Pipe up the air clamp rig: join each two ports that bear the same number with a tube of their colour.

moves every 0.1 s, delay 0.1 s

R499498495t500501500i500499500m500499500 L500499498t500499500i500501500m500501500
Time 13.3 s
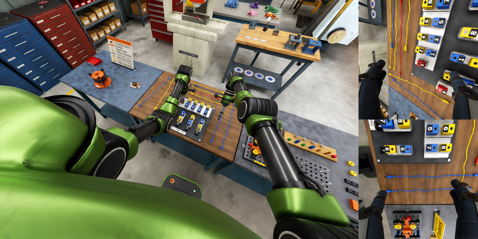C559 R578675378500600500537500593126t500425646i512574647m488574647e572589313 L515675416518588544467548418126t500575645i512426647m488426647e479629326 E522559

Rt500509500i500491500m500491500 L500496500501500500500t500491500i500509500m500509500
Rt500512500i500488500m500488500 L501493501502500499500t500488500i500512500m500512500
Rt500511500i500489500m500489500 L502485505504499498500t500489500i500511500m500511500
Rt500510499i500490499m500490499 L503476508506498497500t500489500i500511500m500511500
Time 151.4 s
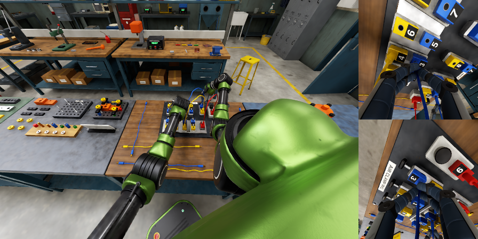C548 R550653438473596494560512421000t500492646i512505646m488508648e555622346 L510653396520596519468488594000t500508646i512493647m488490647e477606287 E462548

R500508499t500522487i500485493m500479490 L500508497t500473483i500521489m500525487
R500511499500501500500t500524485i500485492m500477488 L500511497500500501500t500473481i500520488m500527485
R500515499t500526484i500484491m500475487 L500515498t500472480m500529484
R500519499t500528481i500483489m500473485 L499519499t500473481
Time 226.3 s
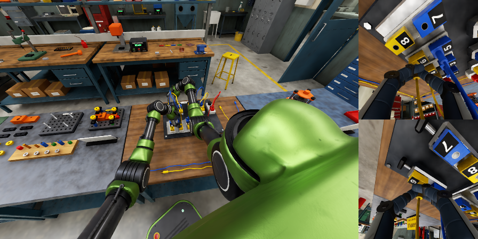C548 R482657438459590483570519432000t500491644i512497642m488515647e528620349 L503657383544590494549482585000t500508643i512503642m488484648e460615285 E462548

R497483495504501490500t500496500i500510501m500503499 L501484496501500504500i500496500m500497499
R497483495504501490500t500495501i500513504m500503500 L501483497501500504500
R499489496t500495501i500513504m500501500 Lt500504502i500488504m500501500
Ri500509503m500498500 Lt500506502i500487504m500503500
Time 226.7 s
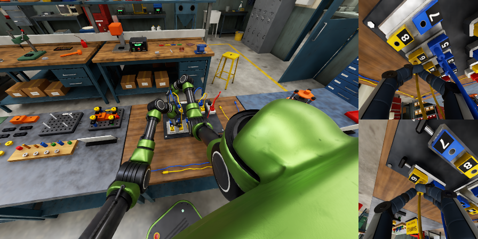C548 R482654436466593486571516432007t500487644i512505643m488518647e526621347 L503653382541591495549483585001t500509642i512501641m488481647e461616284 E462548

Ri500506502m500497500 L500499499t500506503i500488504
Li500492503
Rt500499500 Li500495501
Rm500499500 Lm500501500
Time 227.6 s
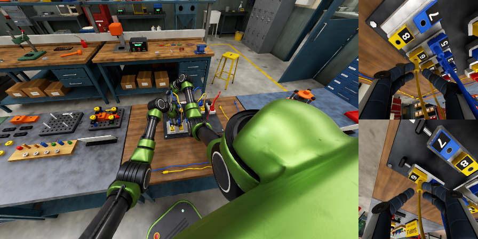C548 R482653437468594487571515431015t500483645i512515646m488516647e526621348 L503653382540591495549483585015t500517645i512485646m488484647e461615284 E462548

Rt500504500i500495500m500495500 L499499497t500495500i500504500m500506500
R500499497m500495500 Lt500495500i500505500
Rt500504500i500495500m500495500 Lt500495500i500505500m500506500
Rt500504500i500495500m500495500 L500499498t500495500i500505500m500506500
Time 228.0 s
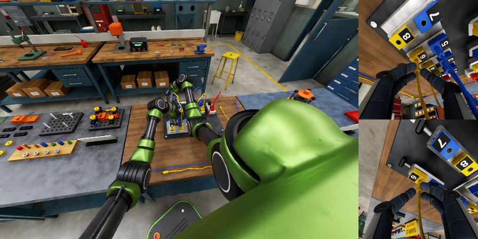C548 R482653436468594487572514432008t500487645i512512646m488512647e526621348 L503653382540591495549483585007t500513645i512488646m488489647e461616284 E462548

Rt500504500i500495500m500495500 Lt500495500i500505500m500506500
Rt500504500i500495500m500494500 Lt500495500i500505500m500506499
Rt500504500i500495500m500494499 Lt500494500i500505500m500502499
R500501499t500505500i500495500m500499499 L500502498t500493499i500505500
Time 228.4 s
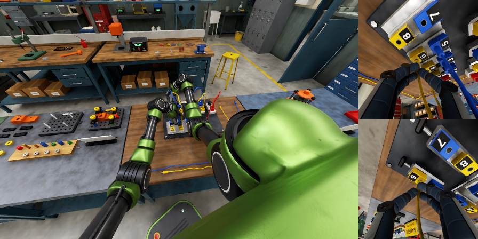C548 R482653436468594487572514432000t500491646i512506647m488507648e526621348 L503653382540591495549483585000t500508646i512494647m488492648e461616284 E462548

R500503499t500505500i500495500 L500504499t500498499i500505500
R500506499t500506497i500496498m500492497 L500507499t500489494i500507496m500512495
R500509499t500507496i500495497m500489496 L500510500t500485492i500510495m500516494
R500513499t500506497i500496498m500490497 L500513500t500486494i500507496m500514495
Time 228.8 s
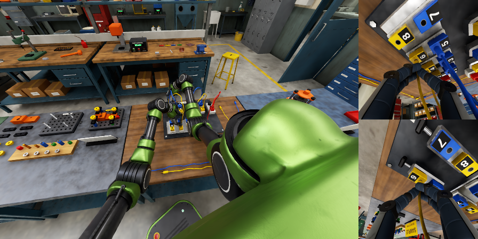C548 R482654437468594487572515432000t500493646i512502647m488508648e526621348 L503653383540591495549483585000t500506646i512498646m488491648e461616285 E462548

R500516499 L499515500t500487494i500507497
R500518500 L499518499t500486493i500508496m500515493
R500521500 L498521499m500516493
R499524500 L499523499t500485493m500517493
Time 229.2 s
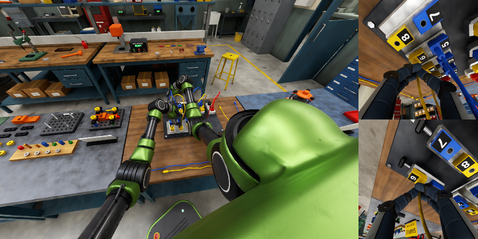C548 R482654438468594487572516432000t500493645i512502646m488508647e526621350 L503654384541591496549482585000t500505645i512498646m488491648e461615287 E462548

R500524499 L500524498t500484492i500509495
R501527499 L500527498
R501530499 L500530498t500483491i500510495m500519492
R501531500
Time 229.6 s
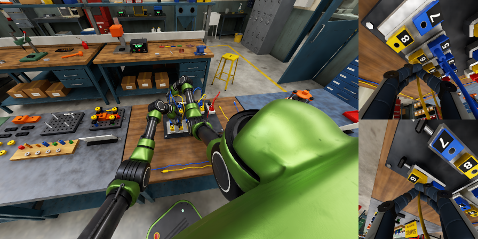C548 R482656440467594488572517432000t500492645i512501646m488507647e526621352 L503656386542591497549481585000t500505645i512499645m488491648e460614289 E462548

L500530498t500481490i500511494m500520491
hold
Lt500479490i500512494m500521491
hold
Lt500478488i500513493m500522490
R500521500t500505499i500500499m500494499 L500521499498501502500t500481490i500509494m500519491
R500504499499500499500t500498500i500507500m500502500 L500505498499500501500t500495496i500498498m500507495
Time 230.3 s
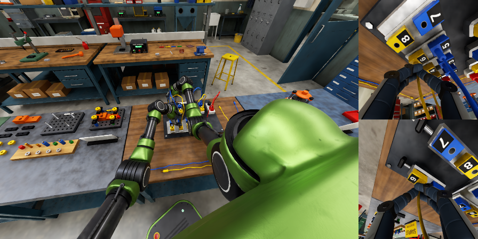C548 R482656440467594488572517432000t500492645i512501646m488507647e526621353 L503656387542591497549480585000t500505644i512500645m488492648e460614290 E462548

R500496498500500500500t500490501i500516501m500510500 L500497498500500500500t500510500i500484501m500493498
R500495498t500488501i500518501m500513500 L500495498t500516501i500481502m500488499
Rt500487501m500514501 Lt500518503m500487500
Rt500494500i500507500m500512501 Lt500511502m500489501
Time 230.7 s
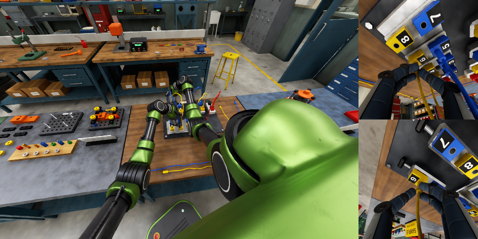C548 R482655436467593487572516432011t500484645i512513646m488512646e526622347 L503655383542591496549481585007t500512644i512489645m488487645e460617284 E462548

R501492495m500505500 L500493495t500503501m500496501
R502490498m500501500 L498491497m500500501
R504482501m500498500 L494482499m500502500
R508469504 L489469501t500499500
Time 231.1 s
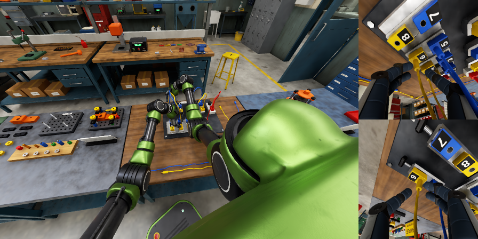C548 R482653436467594488572517432026t500478645i512520647m488522647e526622347 L503653382542591497549480585025t500522646i512481646m488478647e460617283 E462548

R514453505 L485454501
R519438506501500499500 L481442499500500501500
R525428503504500497500 L478440494501501505500
R531423499508501495500 L477446487501501510500
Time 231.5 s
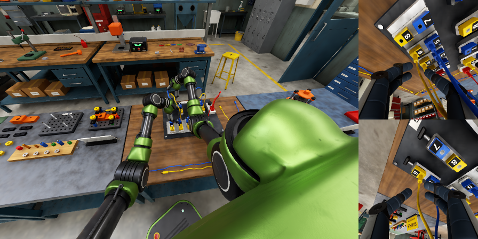C548 R486641438467594488572517432025t500478645i512520647m488520647e528618350 L499641383542591497549480585024t500521646i512481646m488480647e459614285 E462548

R537425490513503492500 L477459479501500516500
R543429481517505490500 L476473471501499521500
R549437471519507488500 L475486464501498525500
R554446462520509487500 L474495459501497526500
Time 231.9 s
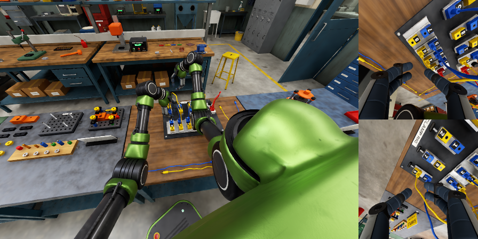C548 R496619438472596498571519433025t500479645i512520647m488520647e531615353 L492627379531595498551485585024t500521646i512481646m488480647e459613286 E462548

R559459454519510487500 L472503457501495527500
R562471448517510488500 L471509457501495526500
R563484443514509488500 L469513457500495525500
R563494440512508488500 L469516457500495524500
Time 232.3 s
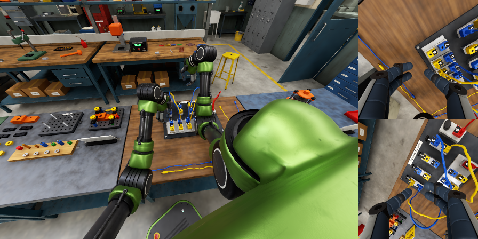C548 R516601425489596525567526430025t500479645i512520647m488520647e536622348 L481625365499600501549500587024t500521646i512481646m488480647e462621280 E462548

R561503438510508488500 L469518457499495523500
R559511436507508488500 L469521456499496523500
R556520436504508487500 L468522456499496523500
R554529438501508487500 L468524455498496523500
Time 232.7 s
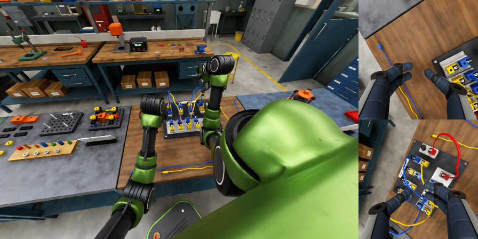C548 R535599408502593537564527428025t500479645i512520647m488520647e543632338 L471630353476597501544510589024t500521646i512481646m488480647e464631271 E462548

R551538441499508486500 L468525455498495522500
R547547444495508486500 L467526456498495522500
R544554447492507486500 L468526457498496522500
R541559451489507487500 L468526459498496522500
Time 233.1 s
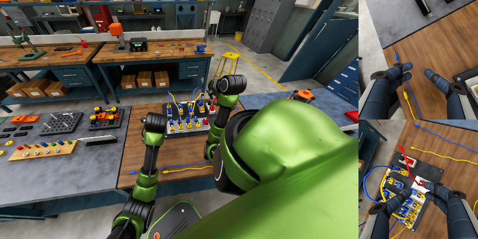C548 R555611387521590538560518422025t500479645i512520647m488520647e547644322 L459639338450587497534523591024t500521646i512481646m488480647e464641258 E462548

R538562453488506487500 L469526460498496522500
R537563454487506487500 L470526461498496522500
R536564453487506487500 L470527462498496522500
R536563453488505487500 L471528464499495523500
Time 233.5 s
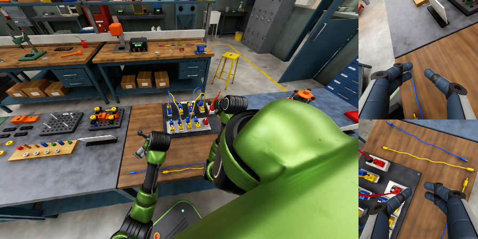C548 R568631371536590524556500417025t500479645i512520647m488520647e545654299 L448647325431572492523532592024t500521646i512481646m488480647e462649244 E462548

R534560455490505487500 L473532467499495522500
R531554459492504488500 L477535471499496520500
R524542466495504490500 L482536477500497516500
R516528476497502493500 L488534485500498511500
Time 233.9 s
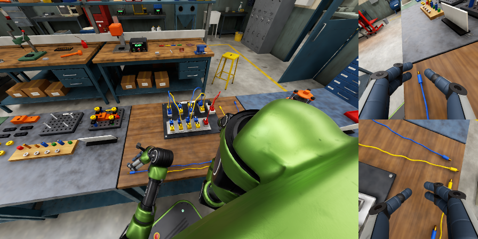C548 R580651357550586511550482415025t500479645i512520647m488520647e538657275 L439657314416553487509537592024t500521646i512481646m488480647e458654229 E462548

R509516486498501496500 L493529491500499506500
L497522495
L499514498500500501500
hold
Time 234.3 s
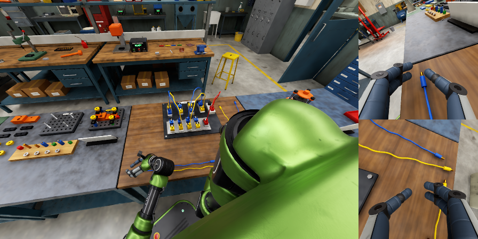C548 R585659351555583507547476415025t500479645i512520647m488520647e534657266 L436666310411544486504538592024t500521646i512481646m488480647e456656223 E462548

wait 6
L500500499
hold
hold
L501503499t500498499
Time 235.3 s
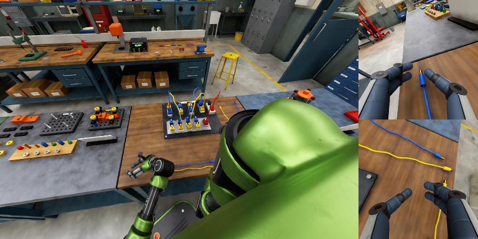C548 R585659351555583507547476415025t500479645i512520647m488520647e534657266 L435669310411544486504538592024t500521646i512481646m488480647e456656222 E462548

L501506500501501500500t500490497i500506498m500507498
L502511500t500496500i500503500m500503500
L502514500500502500500t500493498i500506499m500506499
L502514499t500483492i500514495m500514495
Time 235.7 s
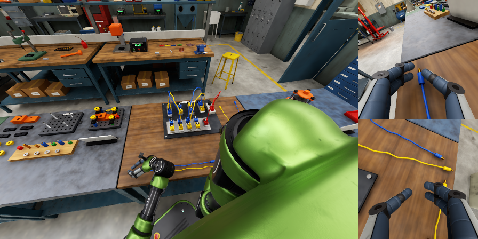C548 R585659351555583507547476415025t500479645i512520647m488520647e534657266 L436670311411544487505538593014t500515644i512484645m488484646e456656222 E462548

L501513499500501500500t500498500i500501500m500502500
L500511499t500507503i500496502m500497502
L500510499m500493503
L500509499
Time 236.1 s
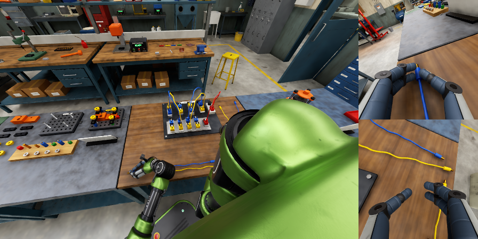C548 R585659351555583507547476415025t500479645i512520647m488520647e534657266 L436675311411544487506538592009t500513644i512487646m488487646e455656221 E462548

L500506499
hold
L500504498t500503501
hold
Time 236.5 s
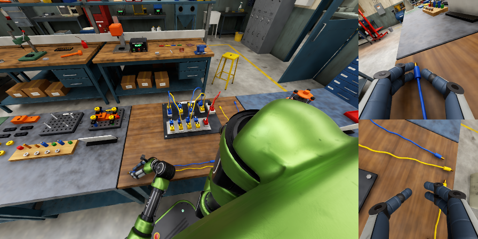C548 R585659351555583507547476415025t500479645i512520647m488520647e534657266 L436677311411543488506537593013t500514644i512484646m488485646e455656221 E462548

Lt500504501
Lt500505502
hold
Rt500503499i500498499m500498499 Lt500498501i500505500m500504500
Rt500513495i500490497m500490497
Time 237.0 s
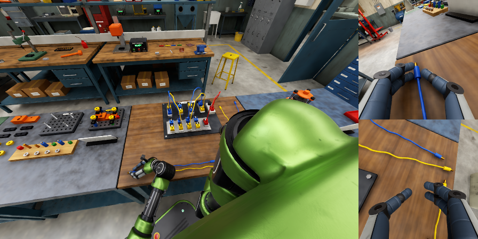C548 R585659351555583507547476415025t500479645i512520646m488520647e533657266 L436677311411543488505537593013t500514645i512484647m488485646e455656221 E462548

Rt500503499i500498499m500497499 Lt500497501i500505500m500505500
Rt500513495i500490497m500489497 Lt500502501i500505500m500500499
Rt500496503i500502502m500502502 Li500505500m500500499
Rt500505499i500495499m500495499 Li500505500
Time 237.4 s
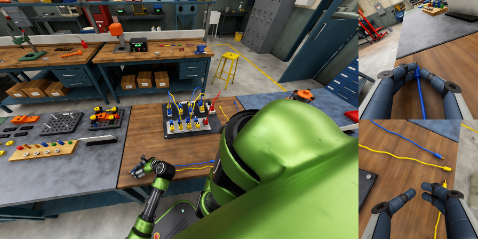C548 R585659351555583507547476415011t500487643i512514645m488514645e533657266 L436677311411543488506537593007t500512645i512490647m488486647e455656221 E462548

Rt500493503i500505502m500505502 Lt500501500i500501500
Rt500495502 Lt500488495i500508496m500510497
Lt500477488i500517491m500520492
Lt500471481i500522486m500527487
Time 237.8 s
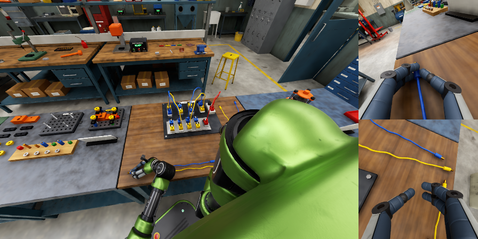C548 R585659351555583507547476415015t500484645i512516646m488515646e533657266 L436677311411543488506537593000t500509644i512497645m488486646e455656221 E462548

Lt500475484i500517489m500528486
Lm500529485
Lt500478487i500514492m500530485
hold
hold
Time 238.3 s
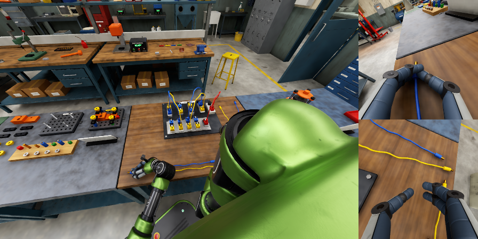C548 R585659351555583507547476415017t500482645i512517646m488516646e533657266 L436677311411543488506538592000t500505642i512502642m488485647e455656221 E462548

hold
L499499497
L499495497
R495499497499501498500 L500487498501500496500
R487498495498503495500 L500477499502500491500t500480489i500512493m500529485
